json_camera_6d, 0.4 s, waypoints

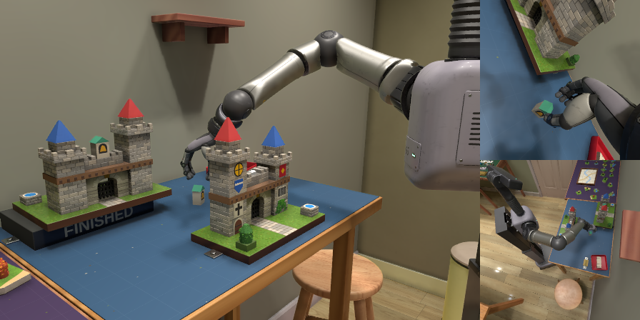R -102 39 1005, 0 97 24, -96 -7 28, 37, tips 13 15 104, 17 64 105, 3 64 105, -11 65 103. Base. Camera 352, 0 -97 -24
{"arm": {"position": [-0.102, 0.039, 1.005], "rotation": [-0.291, 0.225, -0.930, -0.957, -0.069, 0.283], "gripper": 0.037, "thumb": [0.013, 0.015, 0.104], "index": [0.017, 0.064, 0.105], "middle": [0.003, 0.064, 0.105], "ring": [-0.011, 0.065, 0.103]}, "base": [0.000, 0.000, 0.000]}

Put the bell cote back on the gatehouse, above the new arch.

{"arm": {"position": [-0.105, 0.062, 1.015], "rotation": [-0.288, 0.224, -0.931, -0.958, -0.074, 0.279], "gripper": 0.037, "thumb": [0.013, 0.015, 0.104], "index": [0.017, 0.064, 0.105], "middle": [0.003, 0.064, 0.105], "ring": [-0.011, 0.065, 0.102]}, "base": [0.000, 0.000, 0.000]}
